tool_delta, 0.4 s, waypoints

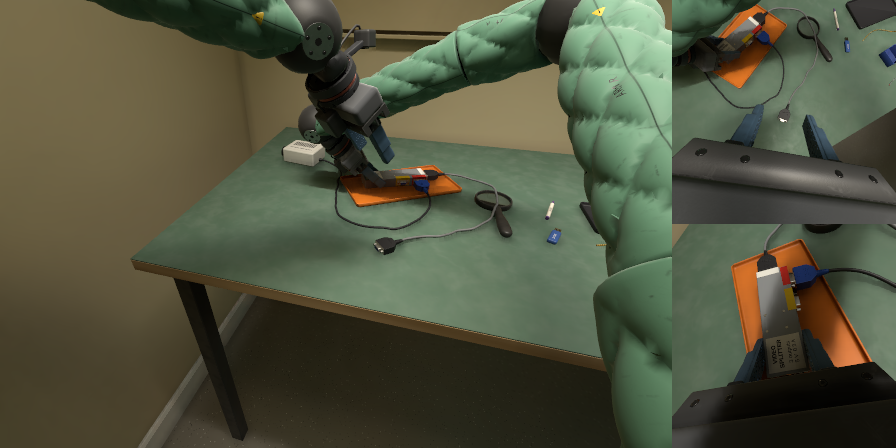R 106 398 787, 71 69 9, 14 -1 -99, 50. L 59 211 523, 46 82 35, 60 0 -80, 56. Camera 1222, 0 57 82, 100 0 0

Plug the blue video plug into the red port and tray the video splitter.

R500500500500500500512 L500500500499500500500
